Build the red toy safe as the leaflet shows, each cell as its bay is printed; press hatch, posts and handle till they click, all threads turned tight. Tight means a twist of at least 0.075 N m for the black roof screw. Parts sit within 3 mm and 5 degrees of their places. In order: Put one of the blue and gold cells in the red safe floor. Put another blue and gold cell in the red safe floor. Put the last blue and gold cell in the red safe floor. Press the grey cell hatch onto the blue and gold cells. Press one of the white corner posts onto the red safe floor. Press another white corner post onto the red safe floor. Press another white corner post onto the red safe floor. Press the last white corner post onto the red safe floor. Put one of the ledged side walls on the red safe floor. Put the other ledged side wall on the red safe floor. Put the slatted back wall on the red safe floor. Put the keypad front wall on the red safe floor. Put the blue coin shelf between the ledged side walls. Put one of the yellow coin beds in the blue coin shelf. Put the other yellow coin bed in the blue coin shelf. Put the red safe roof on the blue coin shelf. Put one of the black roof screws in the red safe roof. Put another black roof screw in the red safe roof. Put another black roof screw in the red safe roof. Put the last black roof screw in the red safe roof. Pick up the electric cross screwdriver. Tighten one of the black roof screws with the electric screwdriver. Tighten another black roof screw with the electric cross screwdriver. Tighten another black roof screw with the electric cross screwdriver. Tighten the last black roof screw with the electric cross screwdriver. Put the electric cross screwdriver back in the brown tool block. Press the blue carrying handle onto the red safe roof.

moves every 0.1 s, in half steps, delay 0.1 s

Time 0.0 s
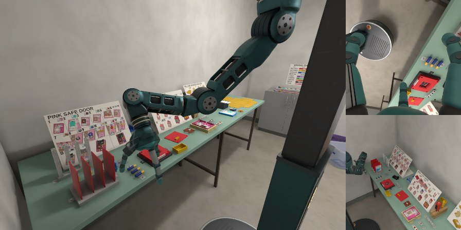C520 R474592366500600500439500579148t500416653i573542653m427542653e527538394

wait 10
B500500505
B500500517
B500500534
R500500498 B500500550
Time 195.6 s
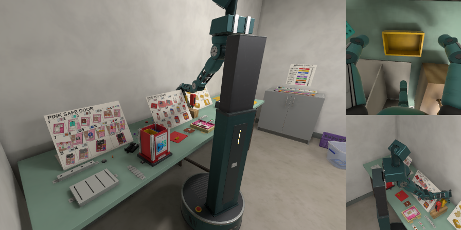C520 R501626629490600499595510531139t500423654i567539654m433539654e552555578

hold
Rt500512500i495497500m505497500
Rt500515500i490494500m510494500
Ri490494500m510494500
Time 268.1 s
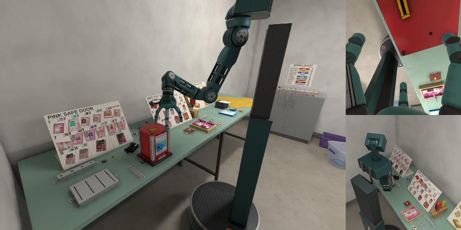C520 R491585451500600500506500600148t500416652i573542653m427542653e551553482

R507494529500508502500t500511500i495497500m505497500
R518488560501518502500t500514500i490494500m510494500
R529486593501528502500i490494500m510494500
R535486616501536504500t500507500i490494500m509495500
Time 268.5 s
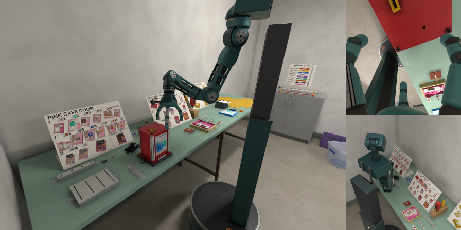C520 R493584457499600501512500599138t500425653i568539653m432539653e554554485

R538490629501540504500t500505500i490494500m510495500
R537494633503540503500t500504500i490494500m510494500
R537498635503540503500t500505500i490494500m510494500
R536500632503540503500t500506500i490494500m510494500
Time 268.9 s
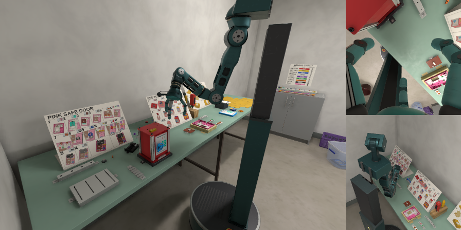C520 R500581483496600501538500592114t500433653i555532653m444532653e565557492

R537500633503540503500t500507500i490494500m510494500
R537500635503540503500t500508500i490494500m510494500
R537500635505538505500t500509500i490494500m510494500
R537498635505538505500t500509500i490494500m510494500
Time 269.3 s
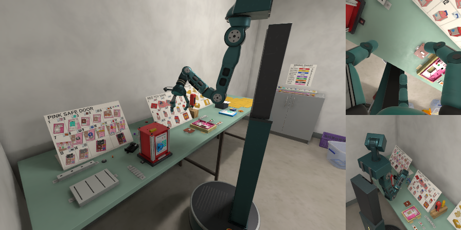C520 R507581507494600503560501580094t500440653i545526653m454526653e572558496

R539496635503536505500t500508500i496497500m504497500
R539496635503536503500t500510500i496497500m505497500
R539494633503534503500t500512500
R541492634503530503500t500502500i495497499m505497499
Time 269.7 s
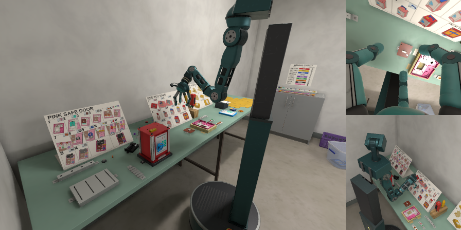C520 R515581539491599506581503558071t500452653i536521653m464521653e572557503

R543490634502526500500t500505499i490494497m510494497
R545486635500526500500t500503500i499500500m500500499
R548484633500522498500t500507499i496498499m504498499
R549482629500518498500t500502500i505503501m495503501
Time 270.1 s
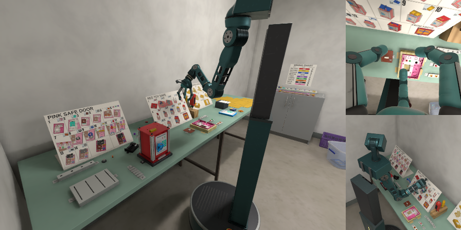C520 R524579567492599508592505540055t500459652i529517651m471517651e570554517

R553482626499514496500
R558482625497512495500m496502501
R561486622493508494500
R560490616492504492500
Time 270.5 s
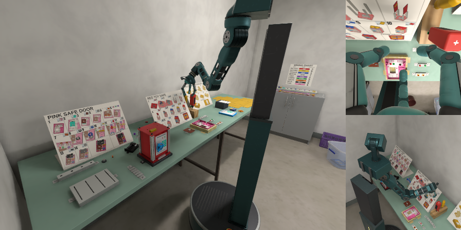C520 R536575594495600506596503529060t500461652i533519652m467519652e571544537

R553494595494502492500
R539498569495500495500
R520500536
R505500512
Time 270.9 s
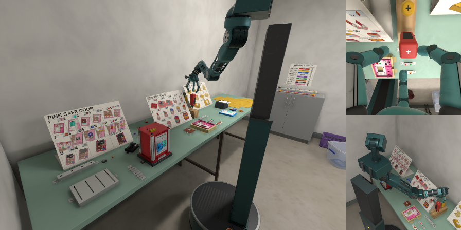C520 R547574614499600500596501527061t500461652i533519652m467519652e574529555

hold
hold
hold
hold
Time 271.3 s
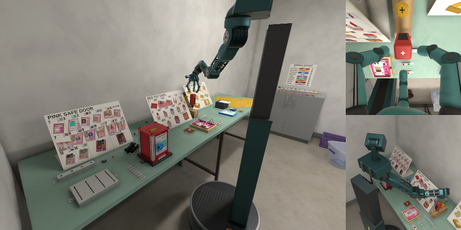C520 R547574615500600500596500528061t500461652i533519652m467519652e574527556

R500526500498500500500
R499552498
R499568498
R498572500
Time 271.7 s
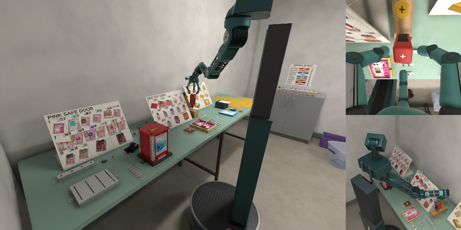C520 R547580615500600499596500528061t500461652i533519652m467519652e574527556

R500574500
R500574500
R500562500
R500544500t500502500i498499500m502499500
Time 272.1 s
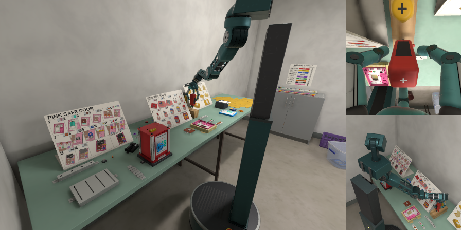C520 R547595615500600499596500528061t500461652i533519652m467519652e574527556

R500524500t500504500i496498500m504498500
R500510500
Rt500504500i496498500m504498500
Rt500504500i497498500m504498500
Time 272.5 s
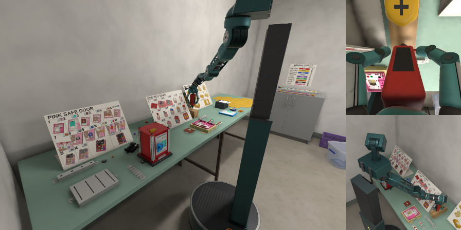C520 R547602615500600499596500528054t500465652i531518652m469518652e573524558

Rt500504500i497498500m504498500
Rt500499500i497498500m504498500
R500500500i501500500m504498500
Rm504498500
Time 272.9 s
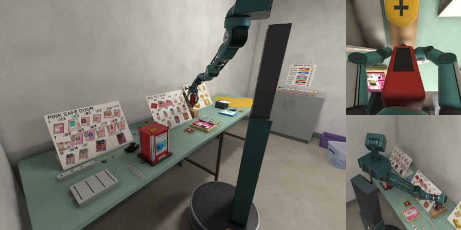C520 R547602615500600499596500528047t500467652i528516652m474515652e573524558

Rm504498500
Rm504498500
Rt500506499i492495498m507496497
Rt500521492i474485488m524486486
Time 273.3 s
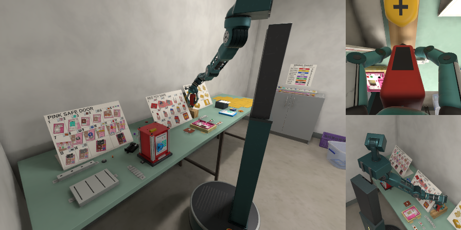C520 R547602615500600499596500528046t500465652i529517652m477513653e573524558

Rt500533484i461477474m537478471
R500490500t500535481i459476469m540477467
R500478502m538478469
R498456501i460477470
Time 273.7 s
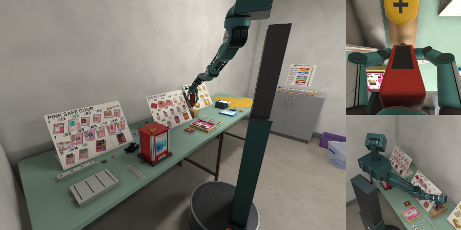C520 R547601615500600499596500528038t500469651i525514651m481511650e573525558

R498440500
R500432498
R501432496
R497444487
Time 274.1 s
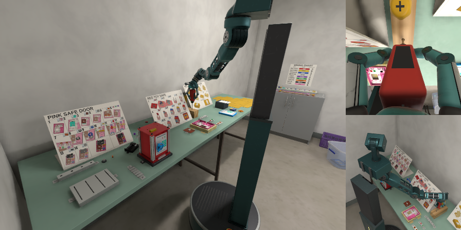C520 R547591616500600500596500528038t500469651i525515651m481511650e574528555

R490458475499502498500
R475470444499504498500
R459474416498504500500
R448478394498504500500
